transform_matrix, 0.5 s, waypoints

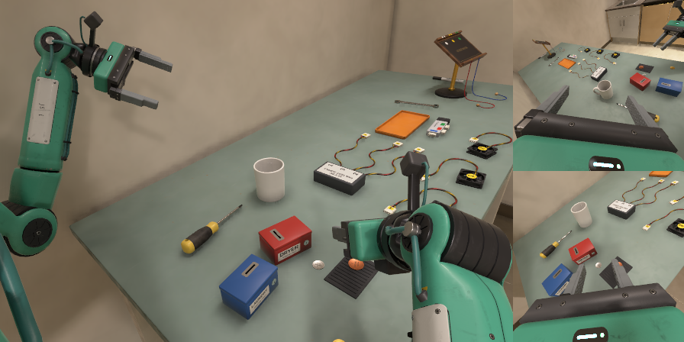R 526 -308 956, 56 59 -58, 67 -74 -12, 50. L 603 168 1131, 53 -72 -45, -84 -36 -41, 110. Camera 119 -414 1320, 70 50 -51, 54 -84 -8
right matrix: 0.498 0.665 0.557 0.526 0.322 -0.738 0.593 -0.308 0.805 -0.115 -0.582 0.956; gripper: 0.050
left matrix: -0.139 -0.836 0.531 0.603 -0.593 -0.360 -0.721 0.168 0.794 -0.415 -0.445 1.131; gripper: 0.110

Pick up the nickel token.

right matrix: 0.307 0.885 0.350 0.552 0.564 -0.465 0.682 -0.248 0.767 -0.012 -0.642 0.855; gripper: 0.044
left matrix: -0.140 -0.835 0.531 0.602 -0.591 -0.360 -0.722 0.168 0.794 -0.415 -0.444 1.131
